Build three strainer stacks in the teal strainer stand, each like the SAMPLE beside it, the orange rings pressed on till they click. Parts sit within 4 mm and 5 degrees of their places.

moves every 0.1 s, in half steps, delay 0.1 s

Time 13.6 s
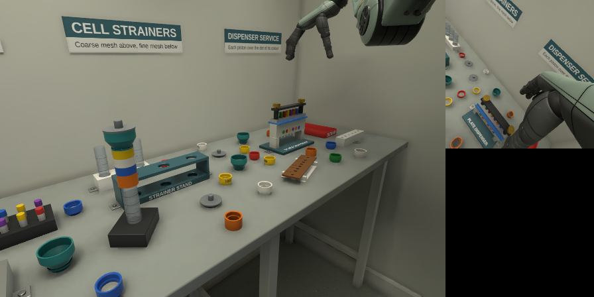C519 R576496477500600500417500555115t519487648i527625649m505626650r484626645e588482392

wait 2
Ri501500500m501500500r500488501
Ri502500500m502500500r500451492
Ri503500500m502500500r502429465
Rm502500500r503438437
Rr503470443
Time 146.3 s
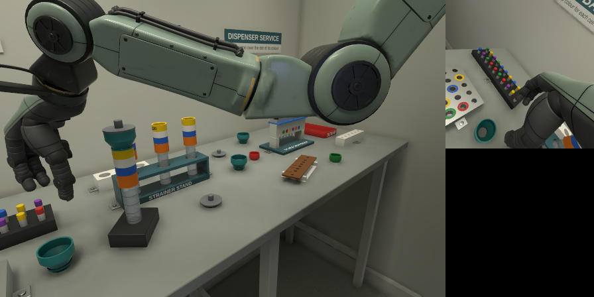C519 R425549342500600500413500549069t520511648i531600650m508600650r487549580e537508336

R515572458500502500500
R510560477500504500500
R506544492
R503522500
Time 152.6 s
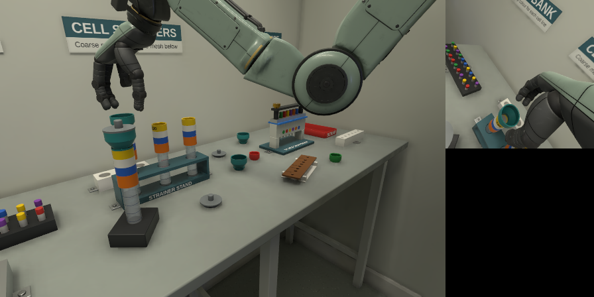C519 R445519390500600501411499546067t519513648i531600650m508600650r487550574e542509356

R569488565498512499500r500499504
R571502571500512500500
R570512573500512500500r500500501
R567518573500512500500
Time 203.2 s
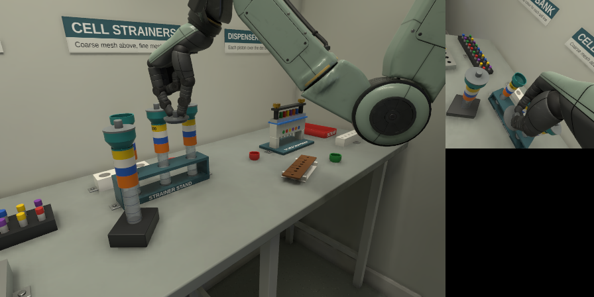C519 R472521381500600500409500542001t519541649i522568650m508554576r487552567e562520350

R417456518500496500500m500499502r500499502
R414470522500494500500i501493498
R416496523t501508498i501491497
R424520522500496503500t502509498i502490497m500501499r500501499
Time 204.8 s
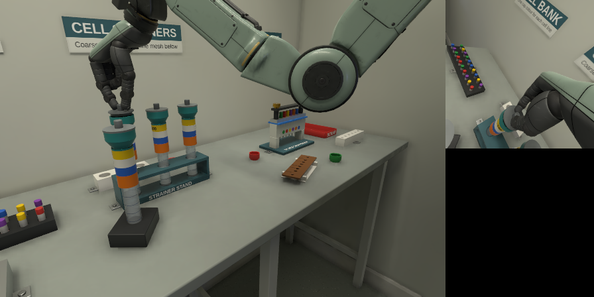C519 R442520388500600500407500538001t519541649i522569650m508553578r487551569e541508357

R500512500
hold
Rt502507498i501493498m500500501
R500504500t502508498i501491498m500501500
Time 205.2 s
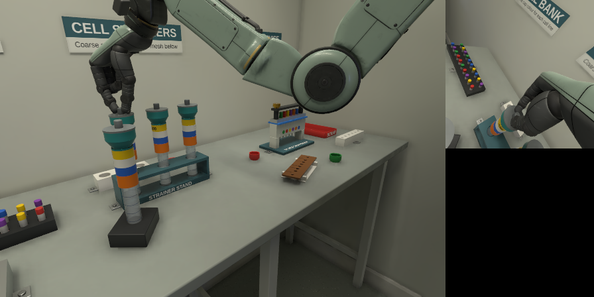C519 R442522388500600500407500538001t519541649i522569650m508553578r487551569e541509356

Rt502509497i501490497m500501499r500501499
Rt502510497i502489496
Rt501508498i501492498m500500499
Rt500503500i500498500m500499500r500499500
R502502501t500500501i500501500m500499501r500499501
Rt500499500i500501500m500500501
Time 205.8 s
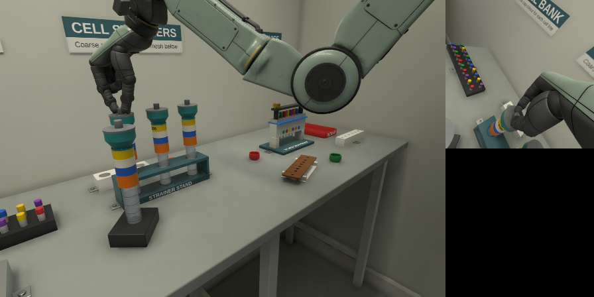C519 R442521388499600500407499538001t519541649i522568651m508554577r487551569e541509356

R500502500i500501500
R500500500t501499499i500501500
R500498500t500496500i499504500
R500494500t500493499i498509499m500499503r500499503
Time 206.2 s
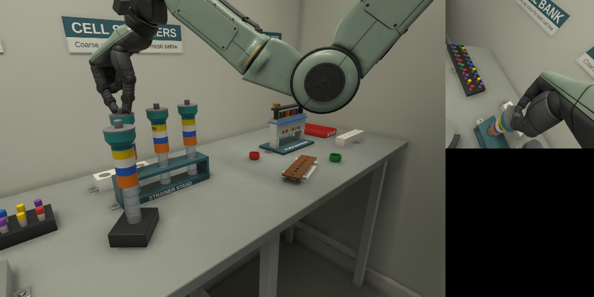C519 R442521388500600500407500538004t520538649i522571651m508554578r487551569e541509356

R500486500t500491500i498512499m500499506r500499506
R501476498t500490500i498512500m500501505r500498507
R506464499t500490500i499511500m499501505r500499506
R521448493500496500500m499501504r500499504
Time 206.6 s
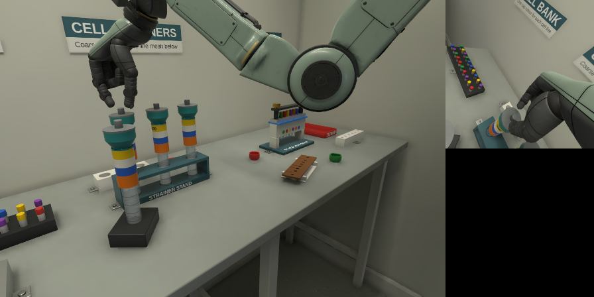C519 R442516388500600500407500538022t519528649i520584650m508554584r487549577e539508357

R541438489500494500500r500500503
R568444495498496499500t500499500m500500502
R588458508m500499502
R594480523500502497500
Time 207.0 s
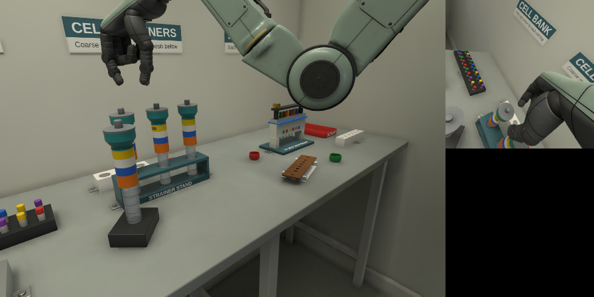C519 R453505386499600500406499535028t519524649i520588650m508554587r487549579e540508358

R588498534500504497500
R565510531498504499500m500499502
R540514524
R519510512500502497500m500500501
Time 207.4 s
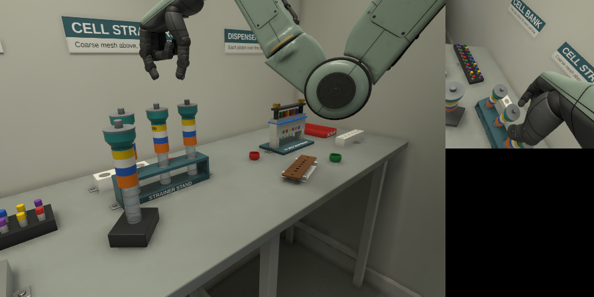C519 R470505393499600500407499537027t519524649i520588650m508552589r487549579e549513360

R505504504
hold
R500500500
hold
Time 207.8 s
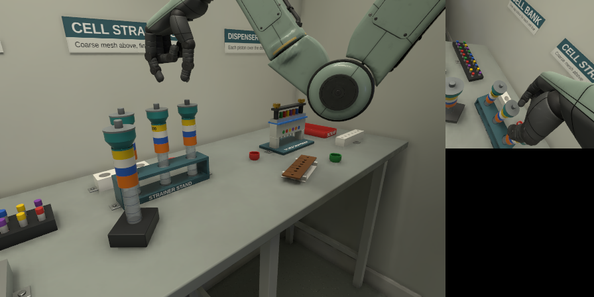C519 R471506394500600500407500538027t519524649i520588650m508552589r487549579e551513361

hold
hold
hold
hold
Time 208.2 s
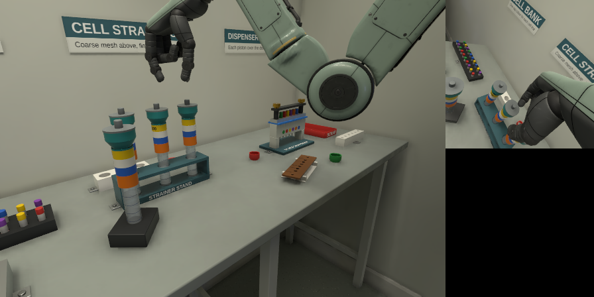C519 R471506394500600500407500538027t519524649i520588650m508552589r487549579e551513361

hold
hold
hold
hold
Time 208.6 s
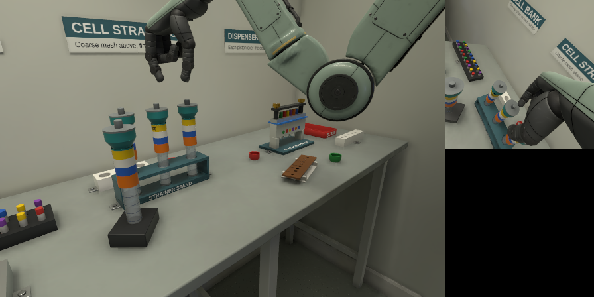C519 R471506394500600500407500538027t519524649i520588650m508552589r487549579e551513361

done
